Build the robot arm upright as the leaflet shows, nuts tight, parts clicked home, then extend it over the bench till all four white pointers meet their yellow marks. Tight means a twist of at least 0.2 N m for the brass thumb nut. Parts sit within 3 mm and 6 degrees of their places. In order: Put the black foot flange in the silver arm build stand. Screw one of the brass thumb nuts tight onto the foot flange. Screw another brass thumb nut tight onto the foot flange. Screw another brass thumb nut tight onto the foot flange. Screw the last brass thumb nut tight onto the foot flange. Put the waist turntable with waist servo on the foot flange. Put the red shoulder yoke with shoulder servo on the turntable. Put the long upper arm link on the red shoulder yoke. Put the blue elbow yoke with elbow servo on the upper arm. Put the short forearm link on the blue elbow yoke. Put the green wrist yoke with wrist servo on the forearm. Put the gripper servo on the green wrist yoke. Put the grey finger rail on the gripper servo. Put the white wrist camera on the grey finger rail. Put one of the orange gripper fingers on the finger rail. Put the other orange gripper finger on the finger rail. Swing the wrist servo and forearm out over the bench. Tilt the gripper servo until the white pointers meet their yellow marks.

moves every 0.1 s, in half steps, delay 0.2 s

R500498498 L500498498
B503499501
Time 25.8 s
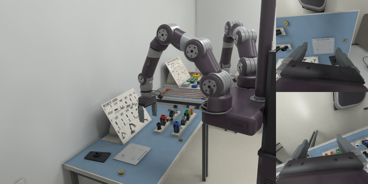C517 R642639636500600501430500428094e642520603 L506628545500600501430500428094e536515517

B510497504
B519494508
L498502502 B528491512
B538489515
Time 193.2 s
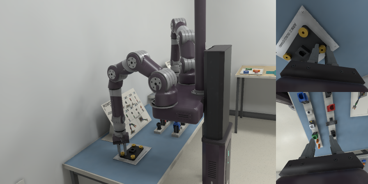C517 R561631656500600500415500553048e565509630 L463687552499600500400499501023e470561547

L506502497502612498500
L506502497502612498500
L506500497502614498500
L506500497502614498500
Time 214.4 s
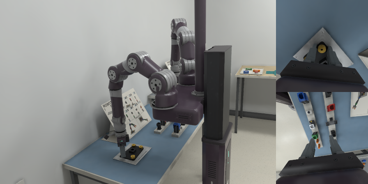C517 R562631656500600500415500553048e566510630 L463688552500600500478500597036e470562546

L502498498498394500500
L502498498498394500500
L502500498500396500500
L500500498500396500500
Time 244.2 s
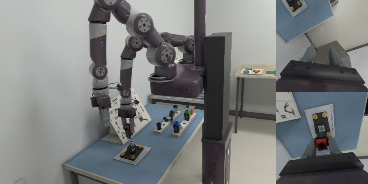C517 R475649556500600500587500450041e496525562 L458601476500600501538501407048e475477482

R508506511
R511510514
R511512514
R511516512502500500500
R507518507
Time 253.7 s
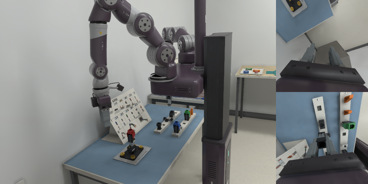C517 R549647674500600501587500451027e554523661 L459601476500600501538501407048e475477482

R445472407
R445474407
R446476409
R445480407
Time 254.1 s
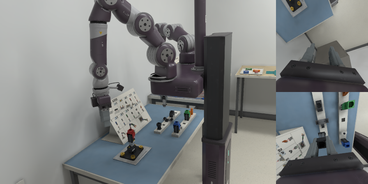C517 R537641655500600501587500451027e540515654 L459601476500600500538501407048e475477482

R445482407
R446482409
R445484407
R445486407
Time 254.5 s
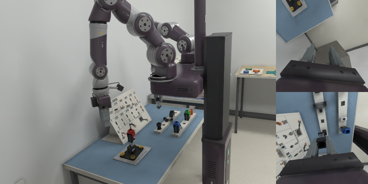C517 R525637636500600501587500451027e524510641 L459601476500600500538501407048e475477482

R445486407498500500500
R445488407
R446490409
R444490409
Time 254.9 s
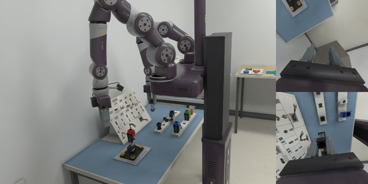C517 R513634616501600501587500450027e509507621 L459601476500600500538501407048e475477482

R444490409
R446492409
R444494411
R444494409
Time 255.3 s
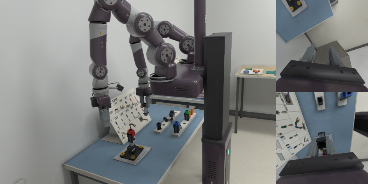C517 R501632596500600501587500451027e501505599 L458601476500600501538501407048e475477482

R443494407
R446496411
R446498411500500502500
R449498416
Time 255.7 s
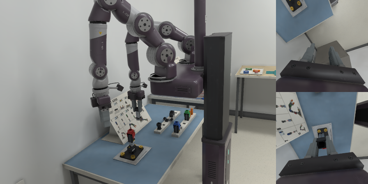C517 R488631577500600500587500450027e500504580 L458601476500600501538501407048e475477482

R455498425
R464498440498500500500
R476498458
R490498478
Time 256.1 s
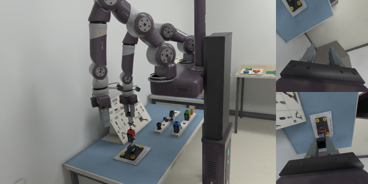C517 R478630560500600501587500450027e500507567 L458601476500600501538501407048e475477482

hold
R502498500
hold
hold
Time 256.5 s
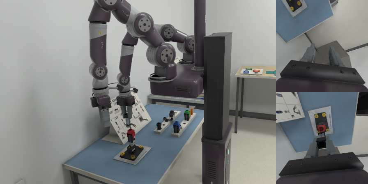C517 R475630556500600500587500450027e500508563 L458601476500600501538501407048e475477483

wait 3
R505502505
R508506511
R511510514
R513514514
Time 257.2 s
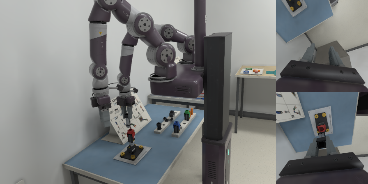C517 R476631556500600500587500450027e500509564 L459601476500600501538501407048e475477482

R510516510
R505518507
R503518504
R502518502
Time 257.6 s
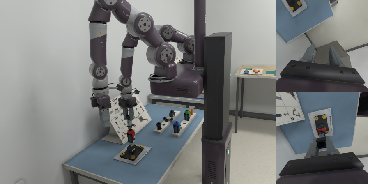C517 R477634559500600500587500450027e499511565 L459601476500600501538501407048e475477482

R504516501
R502512502
hold
hold
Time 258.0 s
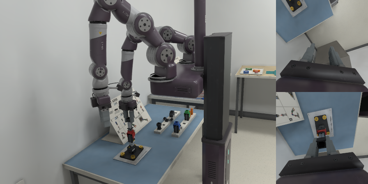C517 R477638559500600500587500450027e498515565 L458601476500600501538501407048e475477482

hold
R502506500
R502514500
R502516500
R502516502
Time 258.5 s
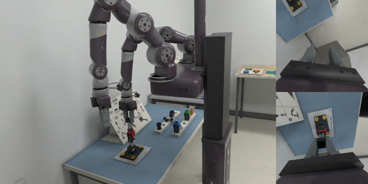C517 R477639559500600500587500450027e498516565 L459601476500600501538501407048e475477482

R502522502
R502524502
R502524502
hold
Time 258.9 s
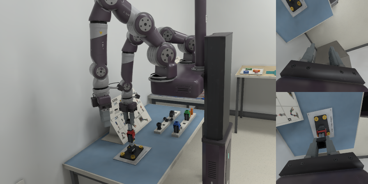C517 R477641559500600500587500450028e497517565 L459601476500600501538501407048e475477482

R502524502
hold
R502522502
R502514502
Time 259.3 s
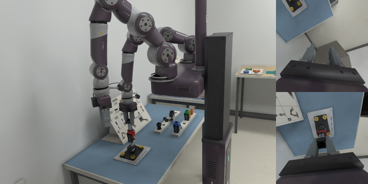C517 R477641559499600500587501451028e497518565 L459601476500600501538501407048e475477482

R502506502
R502500502
R502494502
R502492502
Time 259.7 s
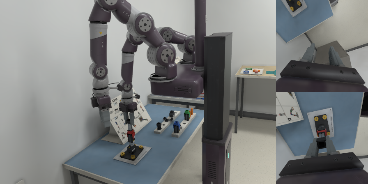C517 R477641559499600500587500451028e497517565 L459601476500600501538501407048e475477482

hold
hold
R502496500500500500540
R502498500500500500540
R502498502502500500538
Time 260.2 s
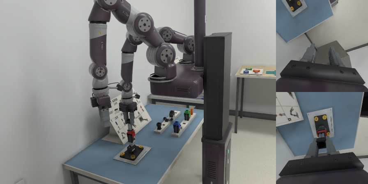C517 R477641559500600500587500451028e497517565 L458601476500600501538501407048e476477483

R502498502
R502486502
R507470503
R520456510
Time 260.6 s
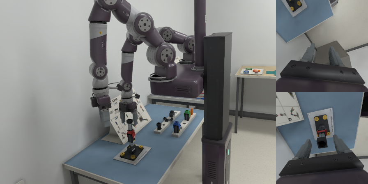C517 R477641559500600501587501451074e498517564 L459601476500600501538501407048e475477482

R537452523
R561468541
R582492555500500498500
R591512562
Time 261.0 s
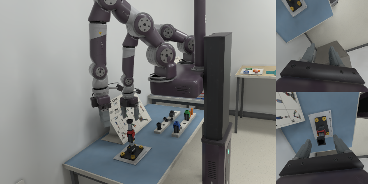C517 R481632561499600500587501450074e500508566 L458601476500600501538501407048e475477482

R591524562
R589530560
R589534560
R589538558
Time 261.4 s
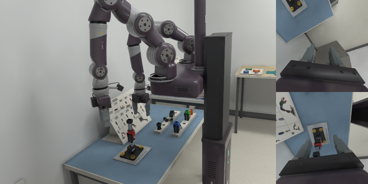C517 R498634573500600500587500451074e500507574 L459601476500600501538501407048e475477482

R589542558
R587546559
R584546557500500500500
R584548557
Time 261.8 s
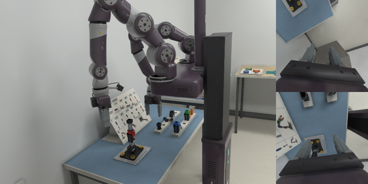C517 R517642586500600500587500451074e498519587 L458601476500600501538501407048e475477482

R584550557
R582554555
R580554554
R579556550
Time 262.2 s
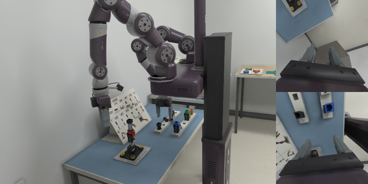C517 R534653598500600499587499451074e503536611 L458601476500600501538501407048e475477482

R570558546
R549556533
R528550519
R512542508502500500500
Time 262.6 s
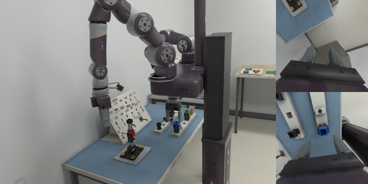C517 R550665609500600499587500451074e525551639 L459601476500600501538501407048e475477482

R502534502
R500520500
hold
hold
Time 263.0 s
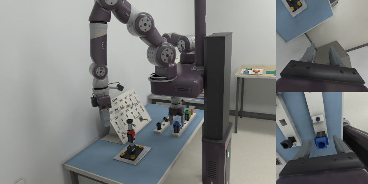C517 R554675611500600500587500451074e534559642 L459601476500600501538501407048e475477482

hold
hold
R500500502500500500460
R500500502500500500460
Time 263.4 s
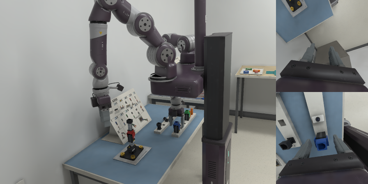C517 R554676611500600500587500451074e533560642 L459601476500600501538501407048e475477482

R500500502500500500461
hold
hold
hold
hold
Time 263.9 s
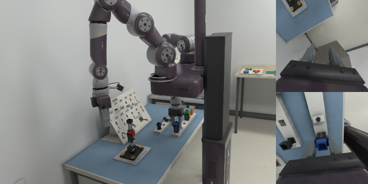C517 R554676612500600500587500451041e533560642 L459601476500600501538501407048e475477482

R502488500
R500474500
R495466495
R485460487
R466448472
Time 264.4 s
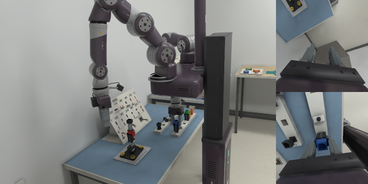C517 R553672612501600500587500451041e533558642 L459601476500600501538501407048e475477482

R448440461
R436434455
R431430450
R429430449
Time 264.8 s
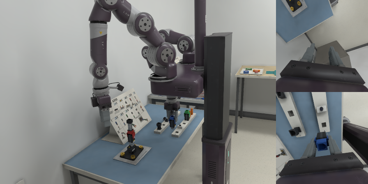C517 R545661606501600501587500451041e517548631 L459601476500600500538500407048e475477482

R431432446
R431434446
R429436447
R425436447
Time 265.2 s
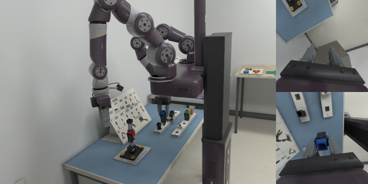C517 R529646594500600501587500451041e501529603 L458601476500600501538501407048e475477482

R423436448
R422438446
R424442445500500500500
R422442446
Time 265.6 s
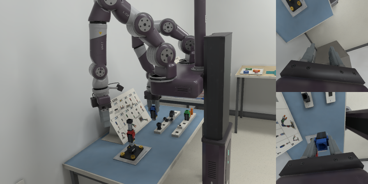C517 R513632582500600500587500451041e501509584 L458601476500600501538501407048e475477482

R418444443
R416448443
R416452443
R420460442
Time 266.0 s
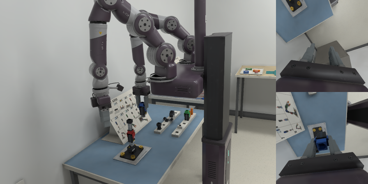C517 R496621570500600500587500450041e506496573 L459601476500600501538501407048e475477482

R424470443
R441482458
R462492473
R486496489
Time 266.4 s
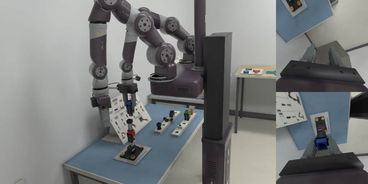C517 R479613558501600501587500451041e508493567 L458601476500600501538501407048e475477482

hold
R502498502
hold
hold
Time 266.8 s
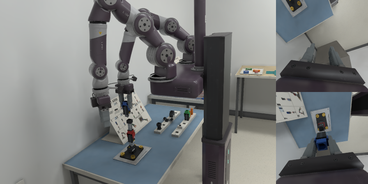C517 R476613556500600500587500451041e507494565 L459601476500600501538501407048e475477483

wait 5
R504498501
hold
hold
R505500505
R510504510
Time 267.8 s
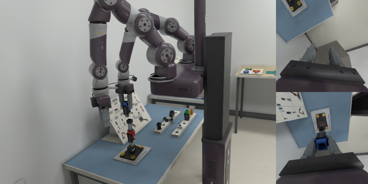C517 R476613556500600500587500451041e507494566 L458601476500600501538501407048e475477482

R513510514
R513514516
R511518512
R505518507
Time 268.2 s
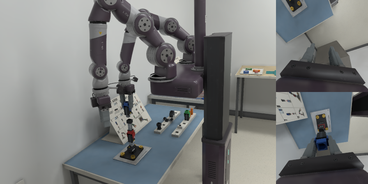C517 R477615558500600500587500451041e507495566 L459601476500600501538501407048e475477482

R503518504
R502518502
R504516499
R504510499
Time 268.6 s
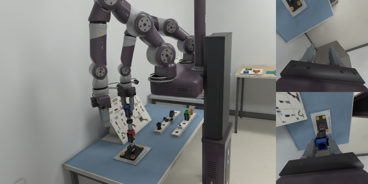C517 R478619559500600500587500451041e505498567 L458601476500600501538501407048e475477482

R502504502
hold
hold
hold
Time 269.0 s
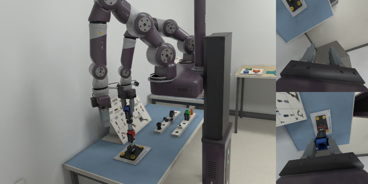C517 R478621559500600500587500451041e504500566 L459601476500600501538501407048e475477482

R504506501
R504512501
R502516502
R502516502
R504520501
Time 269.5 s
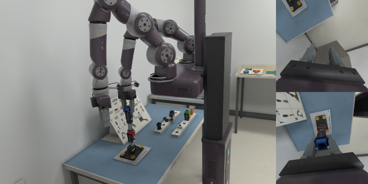C517 R478623559500600500587500451041e503501566 L458601476500600501538501407048e475477482

R504524501
hold
hold
hold
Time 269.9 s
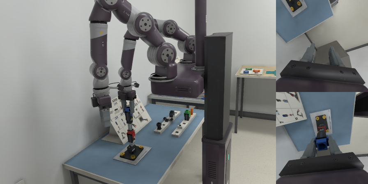C517 R478623559499600500587501451041e503502566 L459601476500600501538501407048e475477482

hold
R505512503
R505504503
R504498501
R504492501
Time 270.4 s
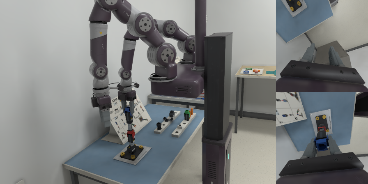C517 R478624559499600500587501451041e503502566 L459601476500600501538501407048e475477482

hold
hold
R504494501500500500525
R504496501
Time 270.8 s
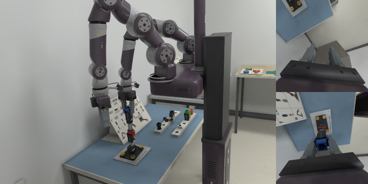C517 R478624559499600500587500451041e503502566 L458601476500600501538501407048e476477483

R504500501
R502500502
R500484502
R503468504
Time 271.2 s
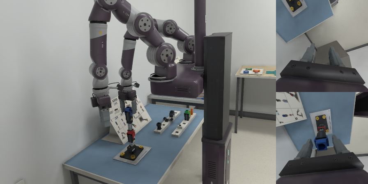C517 R478623559499600500587501451066e503502566 L459601476500600501538501407048e476477482

R513460514
R524464530
R539488554
R551516576
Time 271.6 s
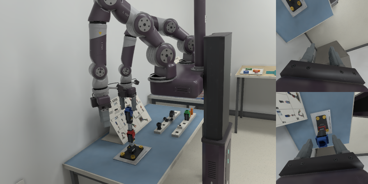C517 R478618560499600500587501451066e506497568 L458601476500600501538501407048e475477482

R559540584
R559550582
R558558580
R556562577
